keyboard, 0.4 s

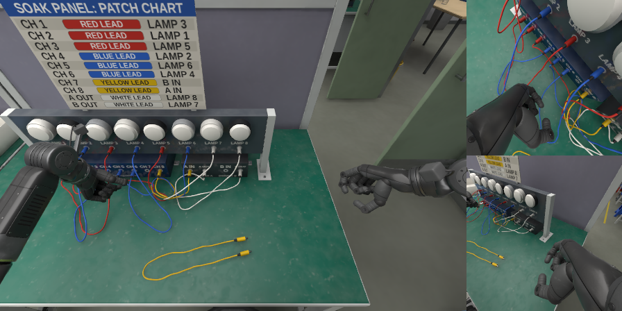R 280 458 278, -46 86 -20, -31 6 95, 13, tips 17 27 106, 17 67 108, 6 44 74, -10 40 66, -21 39 59. L -336 554 382, 70 69 16, 71 -68 -18, 13, tips 17 -27 106, 17 -67 108, 7 -44 74, -10 -40 66, -22 -40 59. Base. Head 0 47. Camera 1485, 0 73 68, 100 0 0

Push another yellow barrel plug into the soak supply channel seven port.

R> x1 L> d92 r13 s29 i5 e15 j9
